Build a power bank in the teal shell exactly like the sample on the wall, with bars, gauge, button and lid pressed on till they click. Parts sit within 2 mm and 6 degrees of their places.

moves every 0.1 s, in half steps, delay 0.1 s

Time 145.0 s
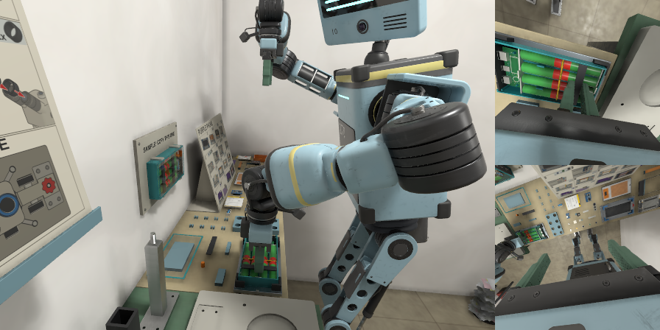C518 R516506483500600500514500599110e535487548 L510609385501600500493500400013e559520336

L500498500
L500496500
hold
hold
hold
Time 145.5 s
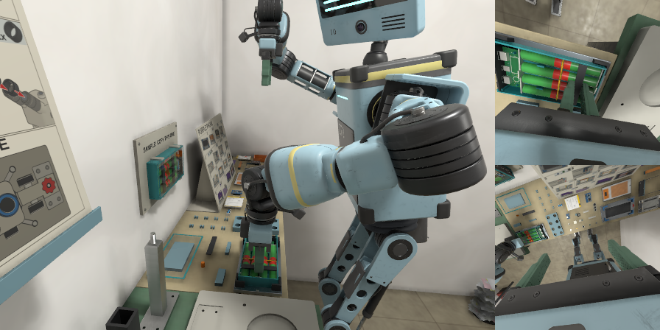C518 R516506482500600500514500599110e535487548 L510608385501600500493500400013e559521336

L500496500
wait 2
L501498502
L501500502501498502510
L500502503503500500509
L500502500502500499500
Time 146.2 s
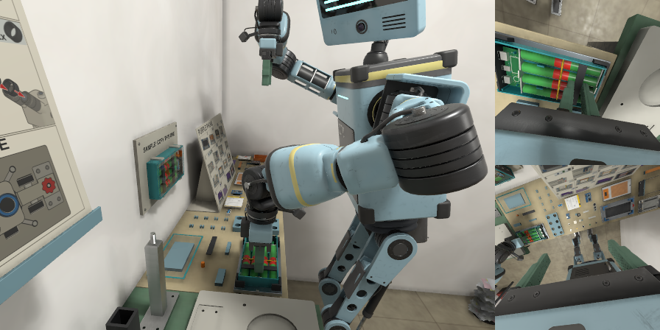C518 R516506482500600500514500599110e535487548 L510608385500600500494500400021e560520336

hold
hold
hold
L502494499
L498486501500502500504
L490484510500514500500
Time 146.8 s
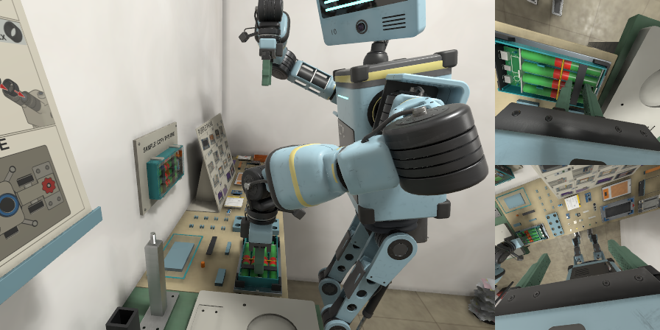C518 R516506482500600500514500599110e535487548 L510608385501600500493501400022e560520336

L480486519500530500500
L467490530498548501500
L456494538498564501500
L450496543500572500500e438488538
L448498548500576500500e436486545
